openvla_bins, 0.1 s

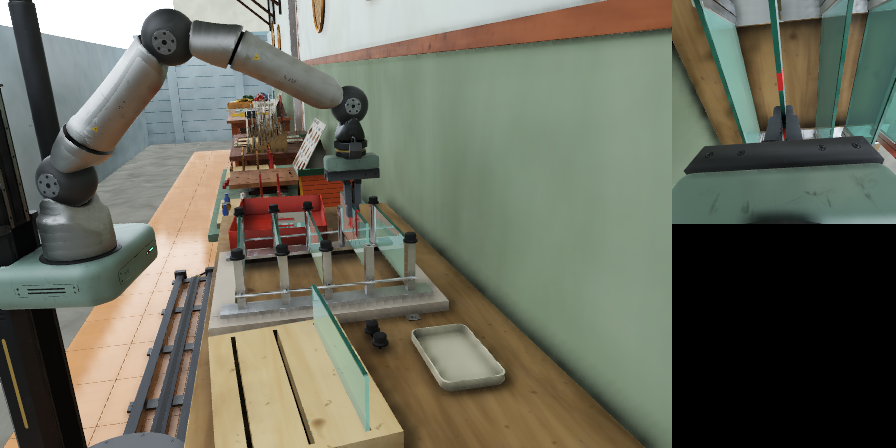R 36 -28 1080, 4 95 30, -98 9 -15, 5. Base. Camera 1253, -4 -95 -30

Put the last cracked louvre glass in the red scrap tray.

128 112 123 128 128 128 0 128 128 128
